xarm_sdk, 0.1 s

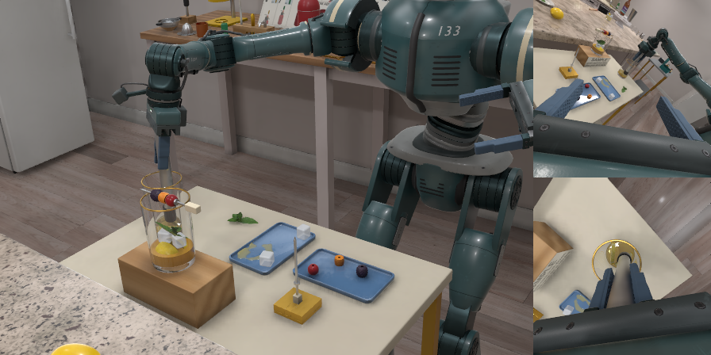R 561 -351 163, 15 -8 -99, -53 -85 -1, 24. L 336 210 279, 53 -82 -20, -74 -56 37, 110. Base. Camera 1349 583 695, -69 -57 -44, -62 78 -6
right.set_servo_cartesian([561.3, -350.9, 163.1, -179.4, -9.7, -31.8])
right.set_gripper_position(187)
left.set_servo_cartesian([336.0, 210.1, 278.7, 118.1, -65.2, 7.0])
left.set_gripper_position(850)
base.move(0.0, 0.0, 0.0)

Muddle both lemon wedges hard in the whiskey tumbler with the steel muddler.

right.set_servo_cartesian([562.1, -352.2, 149.1, -180.0, -9.3, -24.2])
right.set_gripper_position(6)
left.set_servo_cartesian([337.6, 209.0, 278.5, 118.3, -65.2, 6.8])
